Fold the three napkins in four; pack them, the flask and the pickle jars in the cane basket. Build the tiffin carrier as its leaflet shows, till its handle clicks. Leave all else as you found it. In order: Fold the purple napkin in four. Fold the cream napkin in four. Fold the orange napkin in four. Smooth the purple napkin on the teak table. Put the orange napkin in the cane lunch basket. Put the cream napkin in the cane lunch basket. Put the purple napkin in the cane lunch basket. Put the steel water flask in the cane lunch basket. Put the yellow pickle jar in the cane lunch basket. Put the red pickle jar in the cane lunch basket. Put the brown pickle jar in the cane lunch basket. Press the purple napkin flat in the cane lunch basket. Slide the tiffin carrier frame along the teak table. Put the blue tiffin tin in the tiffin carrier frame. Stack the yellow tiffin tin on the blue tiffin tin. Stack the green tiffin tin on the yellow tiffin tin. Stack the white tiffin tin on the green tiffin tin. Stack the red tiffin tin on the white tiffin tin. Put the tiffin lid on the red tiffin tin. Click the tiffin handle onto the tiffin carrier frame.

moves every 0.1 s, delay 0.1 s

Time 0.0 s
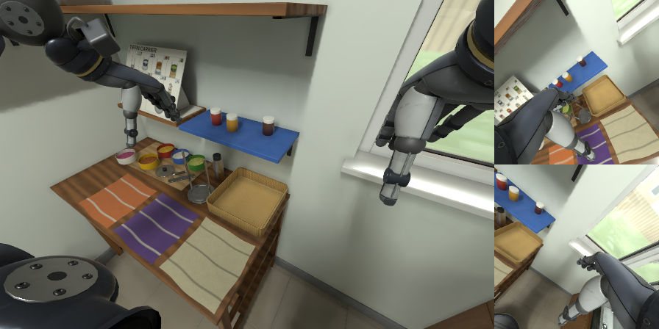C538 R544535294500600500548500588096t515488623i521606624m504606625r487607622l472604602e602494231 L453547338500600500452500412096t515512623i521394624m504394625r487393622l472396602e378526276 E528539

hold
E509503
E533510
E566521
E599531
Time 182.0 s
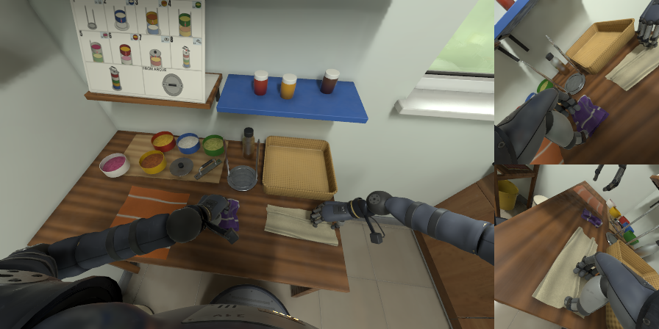C552 R575680315501600500402501519050t515515624i521579625m504580625r487579622l472581610e625582259 L479648310500600501466501406043t515482625i521425626m504424626r487424622l473422610e392607266 E508552

hold
hold
hold
R500501500
R500502500
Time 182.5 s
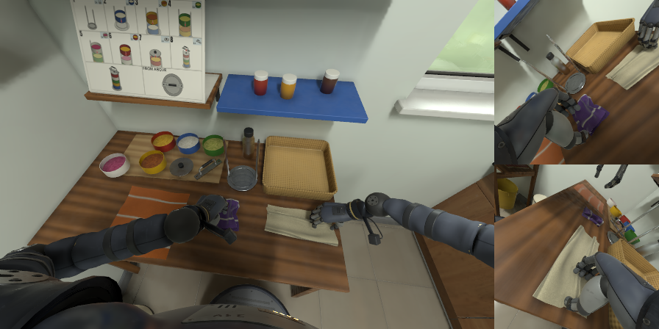C552 R575681315501600500402501519050t515515624i521579625m504580625r487579622l472581610e625583259 L479648310500600500466500406043t515482625i521425626m504424626r487424622l473422610e392607266 E508552

R500503500
R500504500
R500504500
R500504499
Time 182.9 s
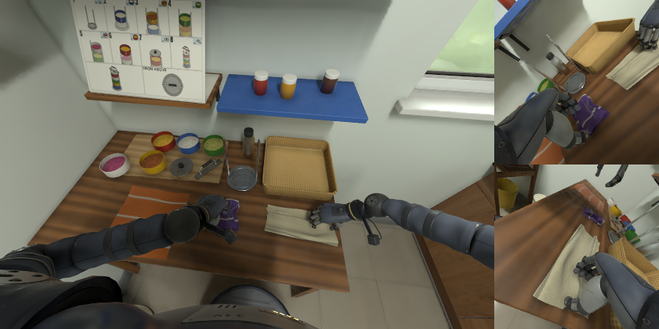C552 R575682315501600500402501519050t515514624i521579625m504579625r487579622l472581610e625584259 L479648310500600500466500406043t515482625i521425626m504424626r487424622l473422610e392607266 E508552

hold
hold
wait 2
Rt500505501i500495501m500496501r500495500l500497500
Rt500505500
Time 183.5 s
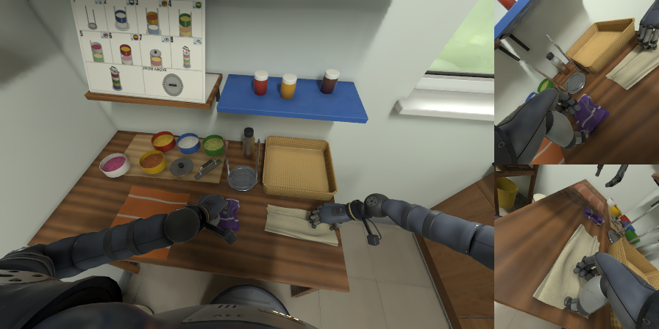C552 R575682316501600501402500519049t515514624i521578625m504579625r487579622l472581610e625584259 L479648310500600500466500406043t515482625i521425626m504424626r487424622l473422610e392607266 E508552

Ri500495500r500495500
Rt500505500i500494500m500495500r500495500l500497500
Rt500504500i500493500m500495500r500495500l500497500
R501503499t500504500m500495500r500495500
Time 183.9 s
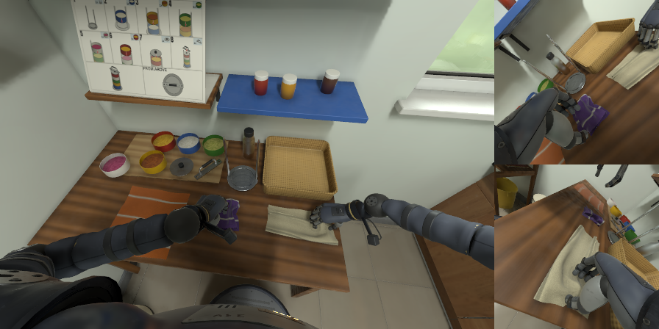C552 R575682316500600501402500519039t515519625i521572626m504573625r487572622l472577610e625584259 L479648310500600500466500406043t515482625i521425626m504424626r487424622l473422610e392607266 E508552

Rt500505500i500493500m500495500r500495500l500497500
R501504500t500505500i500493499m500495500r500495500l500497500
Rt500505500i500493499m500495500r500495500l500497500
Rt500505500i500493500m500495500r500495500l500496500
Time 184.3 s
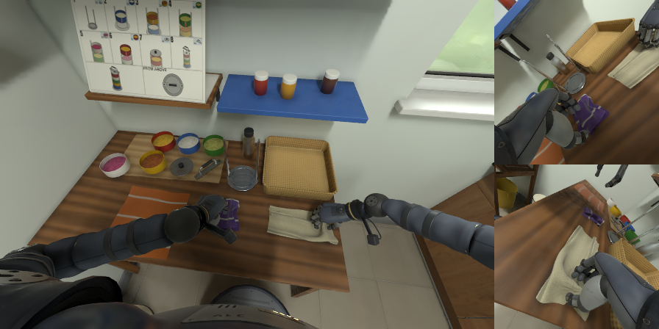C552 R575682316501600500402501519028t515522625i521564625m504567625r487566622l472573610e625584259 L479648310500600500466500406043t515482625i521425626m504424626r487424622l473422610e392607266 E508552

Rt500505500m500496500r500495500l500496500
Rt500506500i500495500m500496500r500495500l500495500
Rt500506499i500493499m500496500r500495500l500494500
Rt500507499m500496500r500495500l501494500
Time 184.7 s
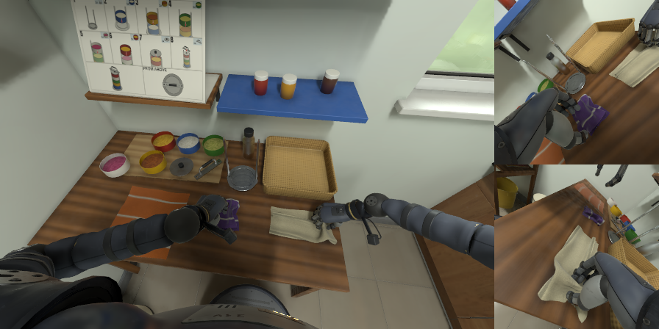C552 R575682316501600500402501519019t515526625i521558626m504562625r487560622l472568610e625583260 L479648310500600500466500406043t515482625i521425626m504424626r487424622l473422610e392607266 E508552

R500503499i500495500m500496501r500495500l501493499
R500503499t500505500i500496500m500496500r500495500l500493499
Rt500505500i500496500m500496500r500495500l500494500
R501504499t500505500i500495499m500495500r500494500l500496500
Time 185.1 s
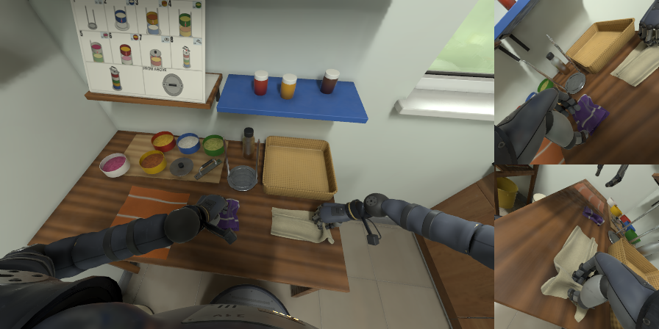C552 R575682316501600500402501519010t515531625i521553626m504558625r487554622l472559609e625584259 L479648310500600500466500406043t515482625i521425626m504424626r487424622l473422610e392607266 E508552

Rt500506500i500495499r500494500l500495500
Rt500501500i500495499m500495500r500495500l500495500
Rm500495500l500495500
R501503499m500495500l500495500
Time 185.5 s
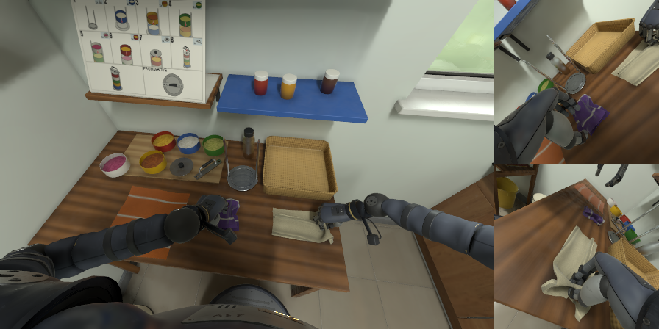C552 R575682316501600501402501519005t514531625i522549625m504554625r487547622l472554609e625584260 L479648310500600500466500406043t515482625i521425626m504424626r487424622l473422610e392607267 E508552

R501503499m500495500l500495500
Rm500494500
Rt501508498m500499499
Rt502514497i499496499m500498499
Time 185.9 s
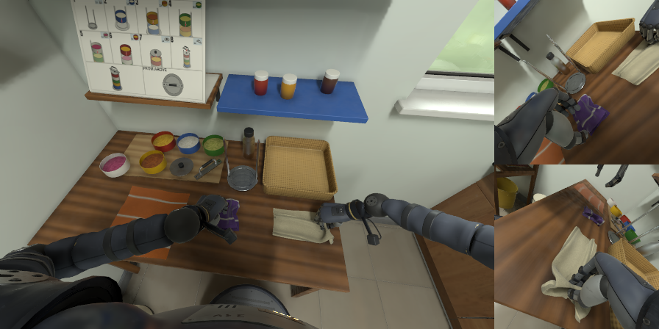C552 R575682316501600501402501519003t514531625i522548625m504549626r487547622l472549609e625583259 L479648310500600500466500406043t515482625i521425626m504424626r487424622l473422610e392607266 E508552

Rt502519495i499493497m501498498
Rt502518495
R500504499t502518495i499492497m500496498
R500503499
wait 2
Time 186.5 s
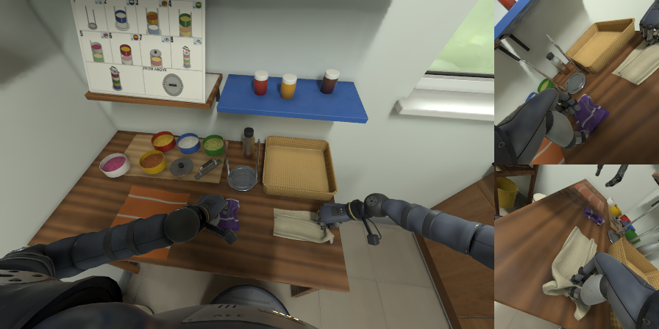C552 R575682316501600500402501519000t514534625i522548625m503550625r487547622l472549609e625583259 L479648310500600500466500406043t515482625i521425626m504424626r487424622l473422610e392607266 E508552

Ri498491496m501495498
hold
hold
hold
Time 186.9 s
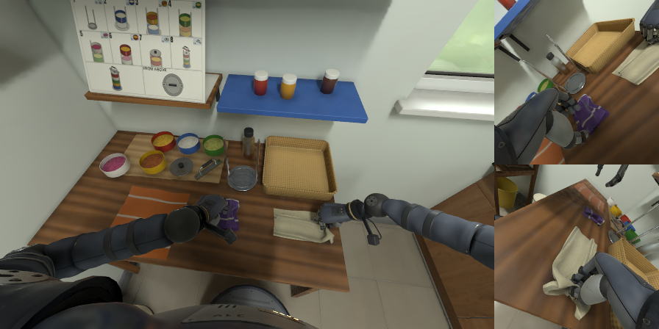C552 R575682316501600500402501519000t514535625i521549625m504549625r487547622l472549609e625583259 L479648310500600500466500406043t515482625i521425626m504424626r487424622l473422610e392607266 E508552

hold
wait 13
R500495500
R500490500
R500486500
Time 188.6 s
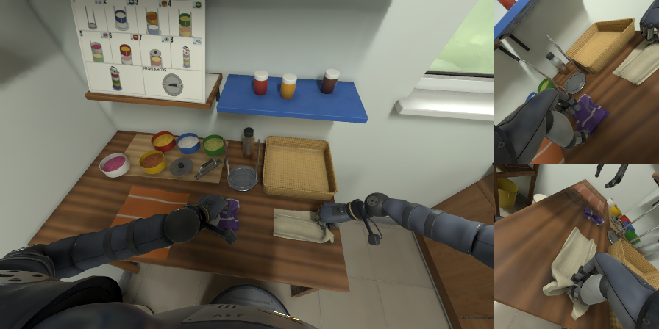C552 R575680315501600500402501519000t514535625i521549625m504550625r487547622l472549609e626582259 L479648309500600500466500406043t515482625i521425626m504424626r487424622l473422610e392607266 E508552

R500482499
R500479499
R500479500
R500478500
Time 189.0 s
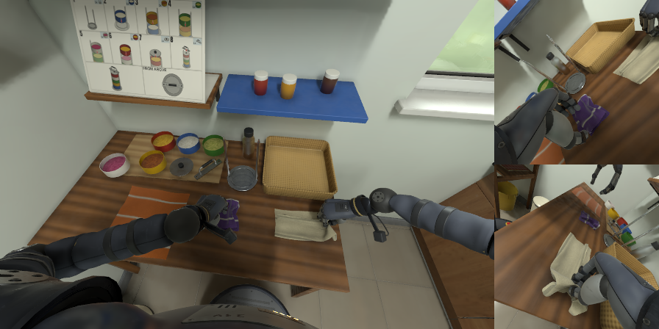C552 R575671315501600500402501519000t514535625i521549625m504550625r487547622l472549609e629577257 L479648310500600500466500406043t515482625i521425626m504424626r487424622l473422610e392607266 E508552

R500477501 L500500500
R500476500e506485498
R500475500
R500474500
